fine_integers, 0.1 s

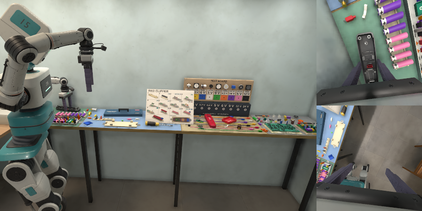R 405 -173 425, 0 0 -100, 0 -100 0, 128. L 123 574 21, 2 3 -100, -44 -90 -4, 58. Base. Camera 510 -1259 712, 23 91 -35, 97 -23 2
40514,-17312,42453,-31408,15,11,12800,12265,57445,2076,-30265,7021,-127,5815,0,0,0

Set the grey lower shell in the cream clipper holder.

40535,-17331,42446,-31409,14,10,12800,12299,57352,2875,-30272,7026,-125,4820,-3,-4,-3
